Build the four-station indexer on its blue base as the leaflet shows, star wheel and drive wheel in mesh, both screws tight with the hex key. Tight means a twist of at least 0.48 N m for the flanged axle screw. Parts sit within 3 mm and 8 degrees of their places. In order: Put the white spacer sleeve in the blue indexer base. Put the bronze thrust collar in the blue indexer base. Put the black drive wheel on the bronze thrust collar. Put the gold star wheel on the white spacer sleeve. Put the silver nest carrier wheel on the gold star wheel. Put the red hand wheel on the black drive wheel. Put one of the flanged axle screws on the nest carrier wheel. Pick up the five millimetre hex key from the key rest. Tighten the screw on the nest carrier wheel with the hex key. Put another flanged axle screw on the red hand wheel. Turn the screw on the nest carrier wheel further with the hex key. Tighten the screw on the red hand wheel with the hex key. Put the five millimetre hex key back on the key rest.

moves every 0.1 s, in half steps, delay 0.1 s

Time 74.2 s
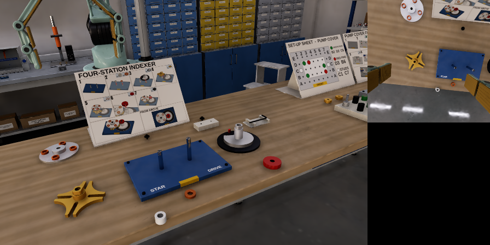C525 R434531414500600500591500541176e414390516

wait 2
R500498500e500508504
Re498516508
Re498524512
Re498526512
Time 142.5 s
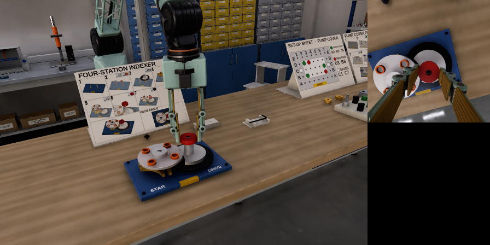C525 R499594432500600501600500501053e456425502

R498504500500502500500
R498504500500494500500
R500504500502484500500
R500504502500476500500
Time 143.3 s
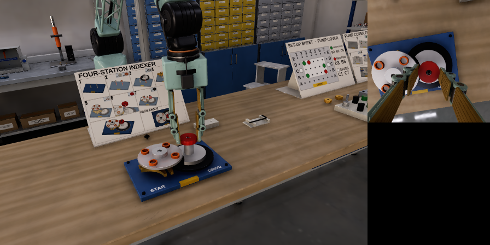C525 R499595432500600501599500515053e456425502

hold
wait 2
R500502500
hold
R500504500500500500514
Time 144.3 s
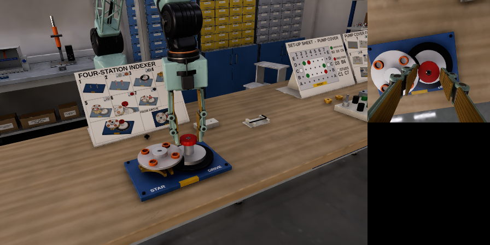C525 R499595433500600501599500515066e456426502

hold
R500498500
R500490500
R498478502
R492464508
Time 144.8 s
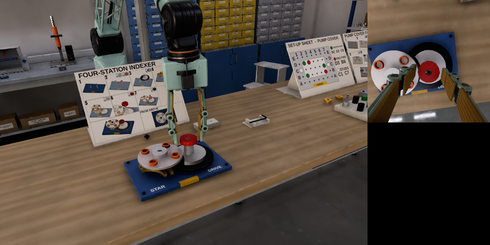C525 R499595432500600501599500515067e456425502

R482458518502500500471
R467460537
R453472553
R441490565502500502500
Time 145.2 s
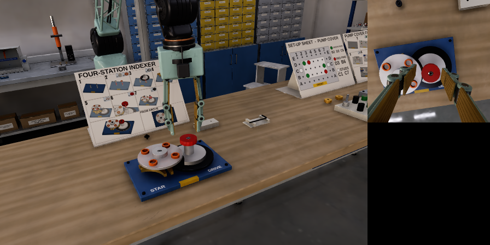C525 R495587436500600501599499515062e452419508

R435510571504500502500
R435530571506500502500
R435540571506500502500
R437546571506500502500
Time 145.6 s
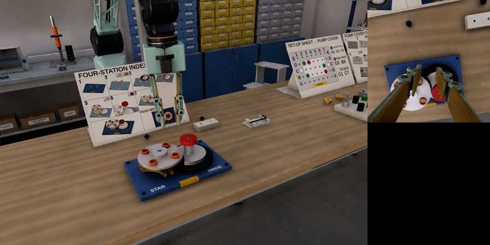C525 R482588450501600502599499515038e446412514

R437548571506500502500
R437548569
R437548569506500504500
R441544567
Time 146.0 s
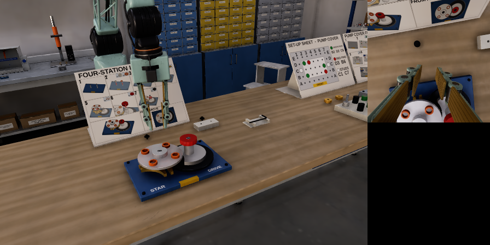C525 R469598465501600504599499515038e442411513

R447540559
R459528547504500502500
R474518530
R488510514
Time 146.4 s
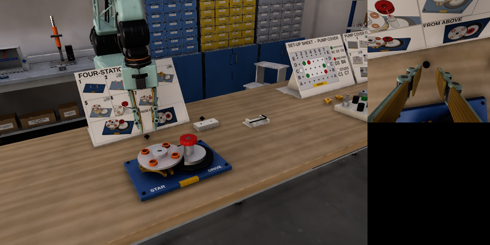C525 R458606477500600505599499515038e440412511

hold
hold
hold
R500504500500500500479
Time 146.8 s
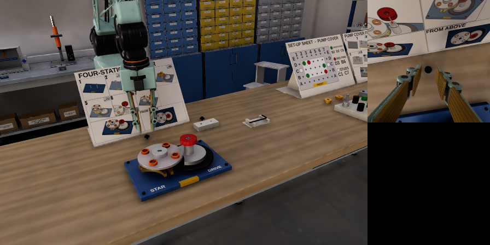C525 R457607479499600507599500515038e440412510

R500508500
R498516500
R498520500
R498524500
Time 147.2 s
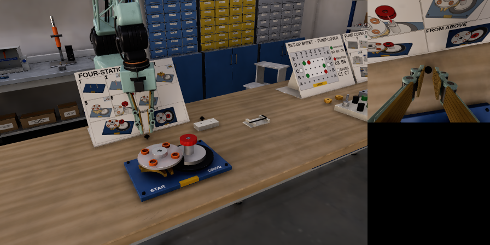C525 R457609478499600507599500515018e440413509

R500520500
R500516500
R500508500
R500504500
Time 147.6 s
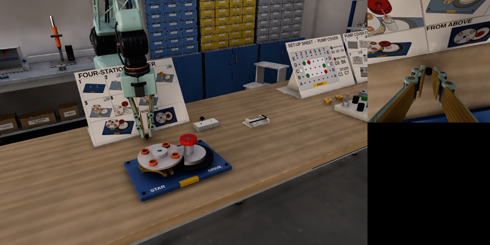C525 R457613478499600507599500515017e442416506

hold
R500500500500500500482
hold
hold
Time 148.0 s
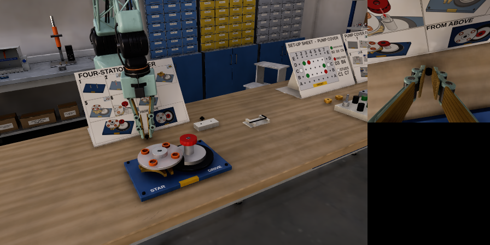C525 R457614478499600507599500515015e442417505

hold
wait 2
R500490498
R502480494
R508464478
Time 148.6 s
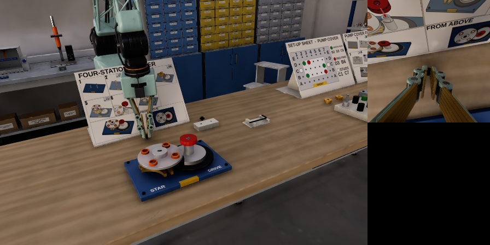C525 R457613478499600507599500515008e442416506

R515456456
R523450434
R529450418
R531452408
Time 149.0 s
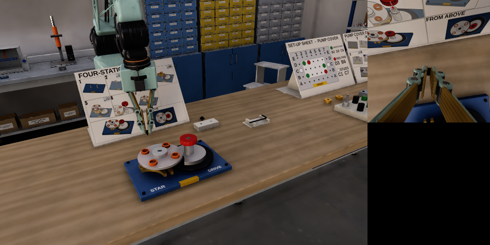C525 R459605470499600507599500515008e439413509

R531452406
R533454406
R533454406
R533460406
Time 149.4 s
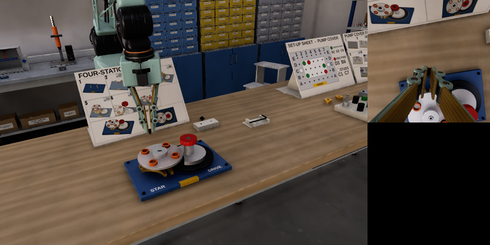C525 R466594452499600508599500515008e439414508

R533470404
R535488405
R533502409
R525514428
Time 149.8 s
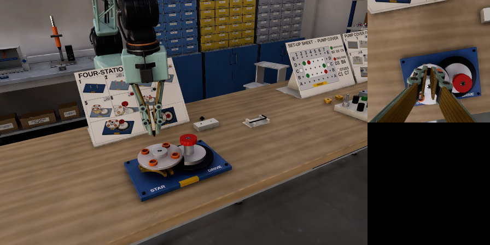C525 R472588433499600508599500515008e440419502

R517518450
R510516474
R504512492
hold
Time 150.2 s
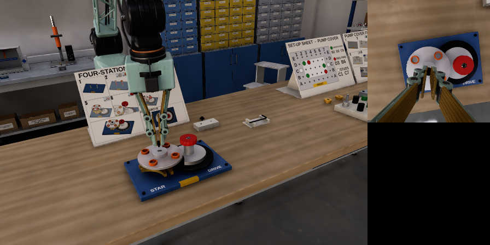C525 R476591421499600508599500515008e443426495

hold
hold
R500504500
R500506500
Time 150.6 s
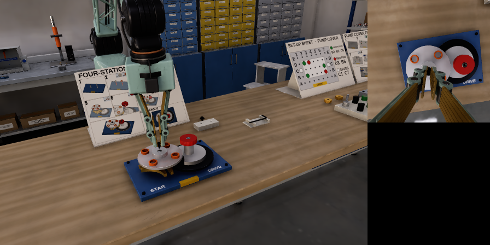C525 R476591421499600507599500515008e443426495

R500508500
R500508500
R500510500
R500510500
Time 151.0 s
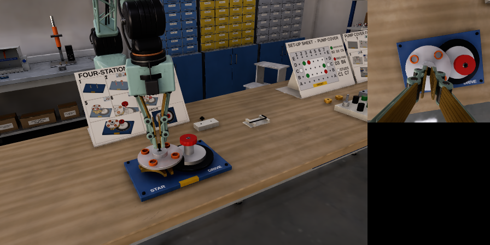C525 R476592421499600507599500515008e443427494

R500508500
R500508500
hold
R502504498
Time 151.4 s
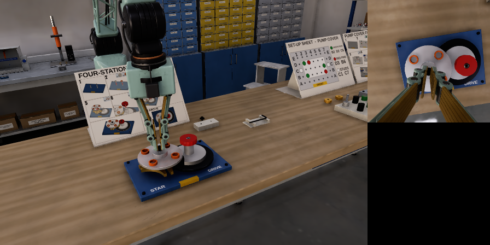C525 R476594421499600507599500515008e443427493

R502504498
hold
hold
R502504500500512498500
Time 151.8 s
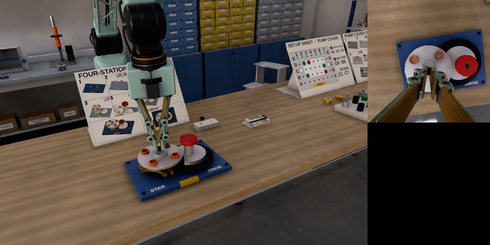C525 R476595421499600507599500515008e444428493

R500504500500528498500
R500504500500548500500
R500504500500564500500
R500504500500574502500
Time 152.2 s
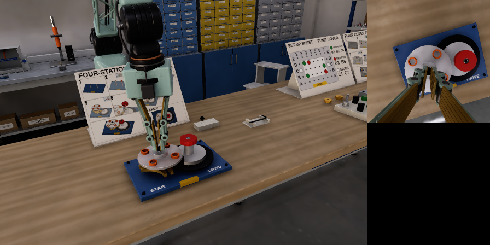C525 R476595421501600507600499497008e442427493

R500504500500576500500
R502504500500576500500
R502504500500578500500
R502504500500576500500
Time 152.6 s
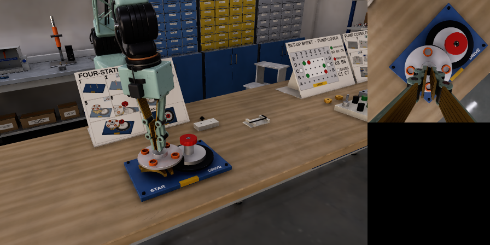C525 R476595422505600505585499447008e441426494

R502502500502572500500
R502502500502558500500
R502502500500540500500
R502502500500520500500
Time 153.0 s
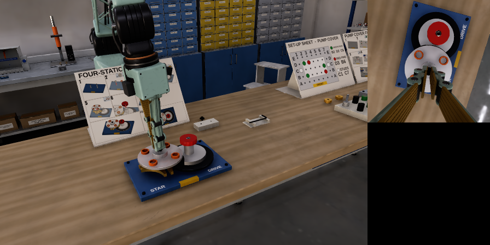C525 R475595422507600503549499413008e440425495

hold
hold
R502502498500500500510
hold
